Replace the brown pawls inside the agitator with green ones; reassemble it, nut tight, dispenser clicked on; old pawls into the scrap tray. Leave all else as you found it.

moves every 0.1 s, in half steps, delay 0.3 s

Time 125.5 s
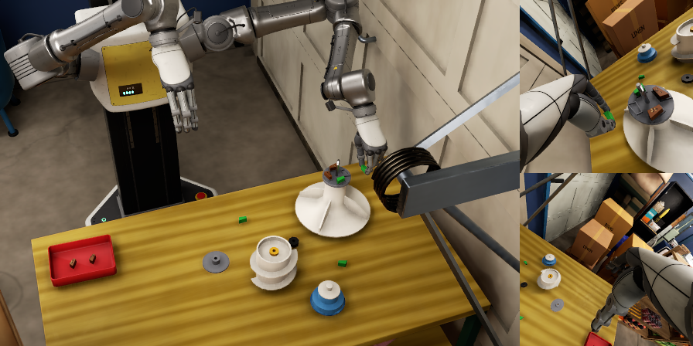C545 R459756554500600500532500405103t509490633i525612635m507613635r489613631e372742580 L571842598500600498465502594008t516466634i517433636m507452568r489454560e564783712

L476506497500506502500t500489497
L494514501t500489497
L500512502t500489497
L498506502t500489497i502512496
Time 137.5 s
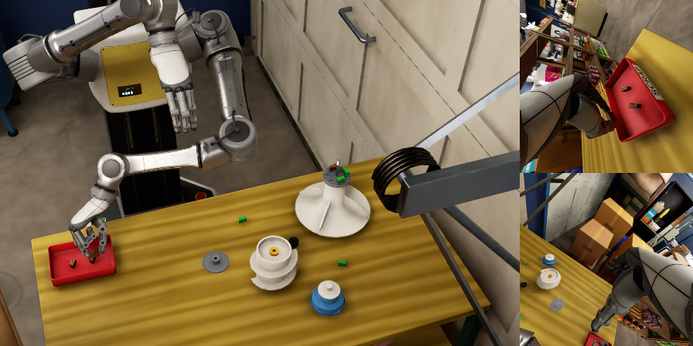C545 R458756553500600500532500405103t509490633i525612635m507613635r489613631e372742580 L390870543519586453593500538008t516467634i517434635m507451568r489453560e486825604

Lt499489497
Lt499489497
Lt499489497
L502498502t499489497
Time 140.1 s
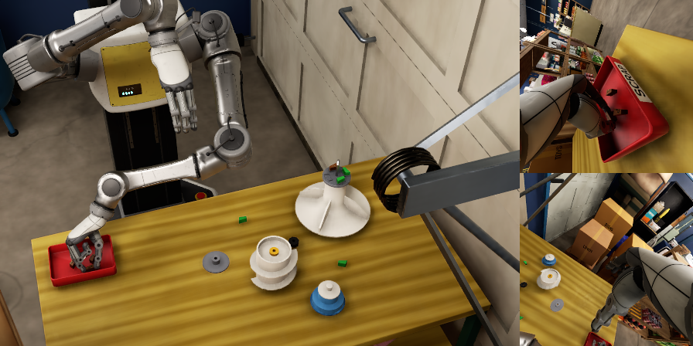C545 R459756553500600500532500405103t509490633i525612635m507613635r489613631e372742580 L388882541516586451595501533010t515468634i517434635m507451568r489453560e485832606

L502496502t500503500i500497500
L500486502t499506500i500492500m500501503r500502503
L500476502t498509500i499490500m500502505r500503507e505480495
L500464502t498510500i499489500m499500506r500503507e504470491
L503458505t499506500m499500507r500501506
L520460510500486500500t500502500m499500506r500500504
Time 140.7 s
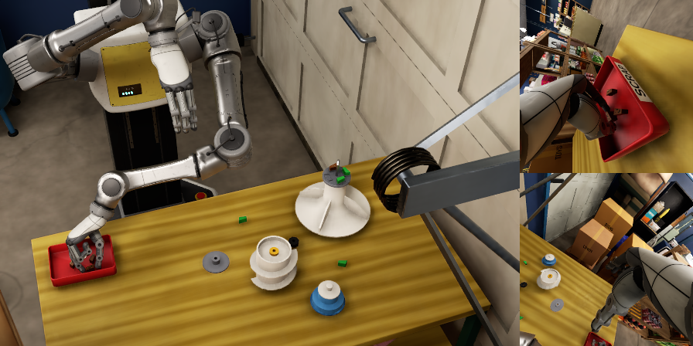C545 R459756553500600500532500405103t509490633i525612635m507613635r489613631e372742580 L388881541516586451595501533016t515472634i517429636m507452569r489454561e485832606

L539468518500470500500m500501505r500500503
L554476525500456500500m500500502
L562482528500448500500m500500502r500500501
L570486530500442500500m500500501
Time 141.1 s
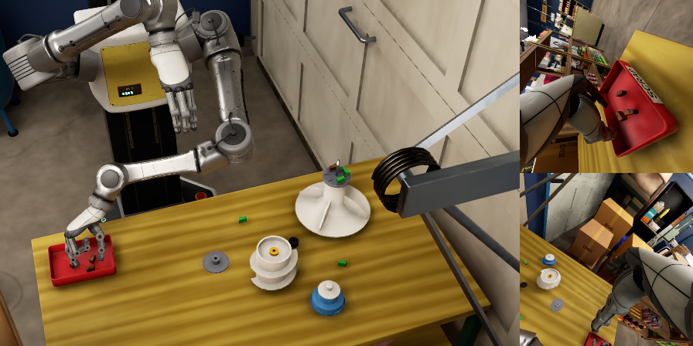C545 R458756553500600500532500405103t509490633i525612635m507613635r489613631e372742580 L389874542518586452593501535029t513481634i516418636m506453577r489456569e487827605

L571490530498440498500
L573492531498438498500
L573494531500438498500e501516506
L573494533500438498500e501510504
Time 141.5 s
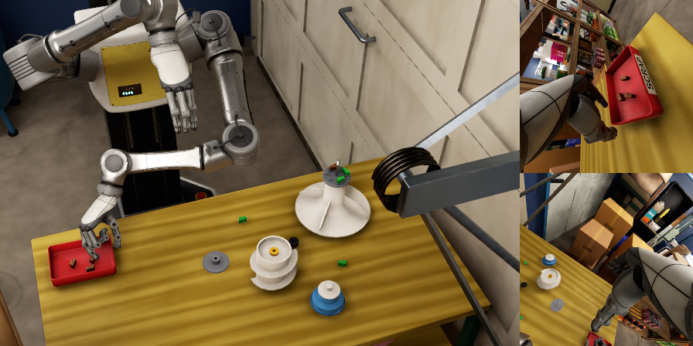C545 R459756553500600500532500405103t509490633i525612635m507613635r489613631e372742580 L404870548534586462573502569029t513481634i516418636m507453580r489456571e491832607

L575496531501438496500e505484495
L575498531501438496500e510466490
L578496530500438498500e514458489
L578496530500438498500e518458491
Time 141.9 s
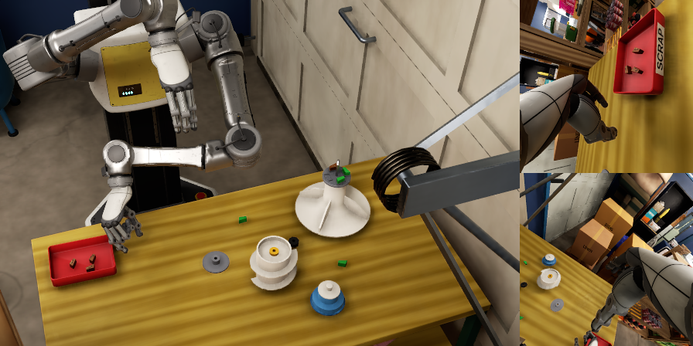C545 R459756553500600500532500405103t509490633i525612635m507613635r489613631e372742580 L418869554545586477542502591029t513481634i516418636m507453580r489456571e491834608

L578500530502438498500e518424483
L578500530502438498500e522390480
L580498530500438498500e520384483
L580500528500438498500e520408494
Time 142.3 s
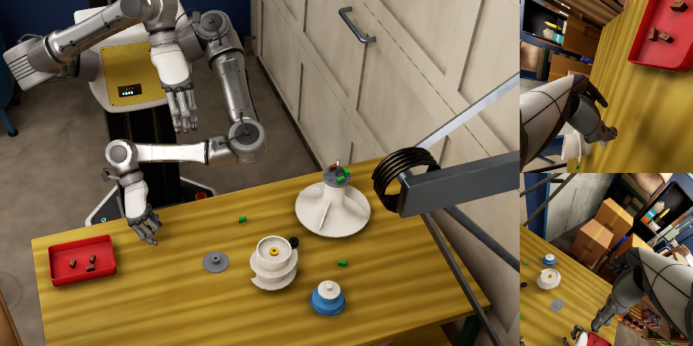C545 R459756553500600500532500405103t509490633i525612635m507613635r489613631e372742580 L434869560550586498501501600029t513481634i516418636m507453580r489456571e495827607

L580502528502438500500e520428500
L582504530502438500500e522430502
Re504506499 L582504530502438500500e521430506
L582504530502438500500e517432507
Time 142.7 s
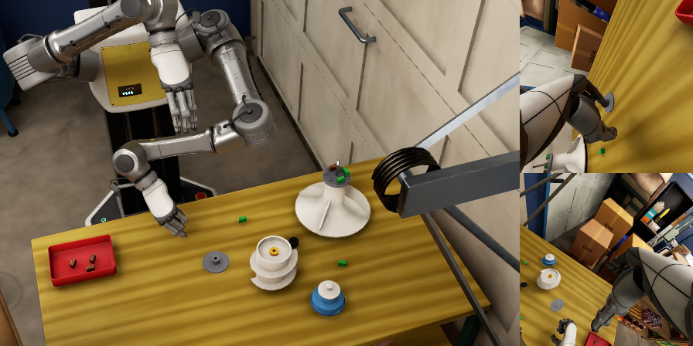C545 R459756553500600500532500405103t509490633i525612635m507613635r489613631e372742580 L450869567547586520459501591029t513481634i516418636m507453580r489456571e499807604

L582506530500438500500e515432509
L581508532500438498500e510434510
L579512532500438500500e506436511
L574512529502438500500e498440510
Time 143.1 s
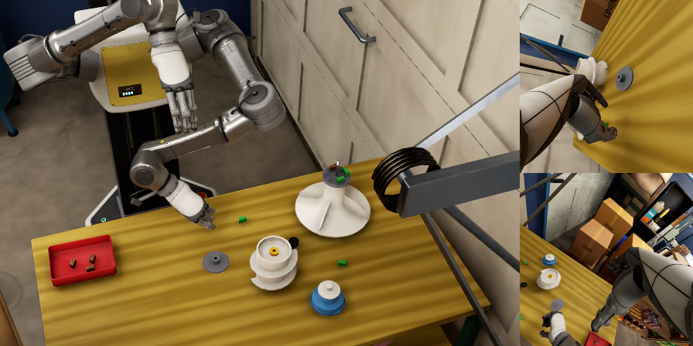C545 R459756553500600500532500405103t509490633i525612635m507613635r489613631e372742580 L466871573534586538425500566029t513481634i516418636m507453580r489456571e504793605

L568512526500440500500e502460509
L557512521500442500500e518492510
L548516517500446500500e529516510
L536516515500454500500
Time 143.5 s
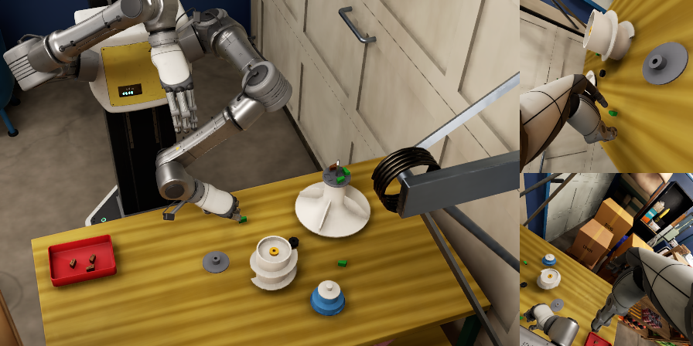C545 R459756553500600500532500405103t509490633i525612635m507613635r489613631e372742580 L481874580515586549404500528029t513481634i516418636m507453580r489456571e507779608

L524512511500466500500
L511506506500480500500
hold
hold
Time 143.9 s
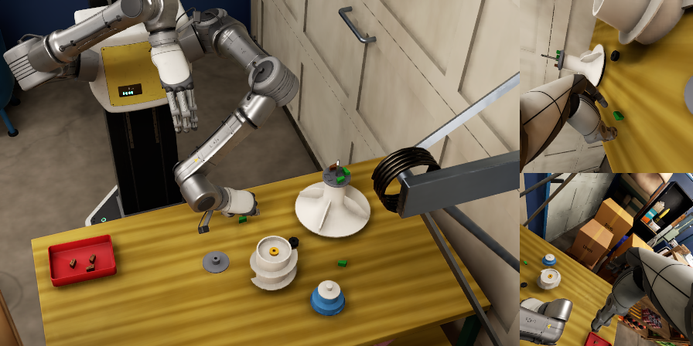C545 R459756553500600500532500405103t509490633i525612635m507613635r489613631e372742580 L490877583495586551400500491029t513481634i516418636m507453580r489456571e512779610

hold
hold
hold
L497504504500498500500t500497500i500504500
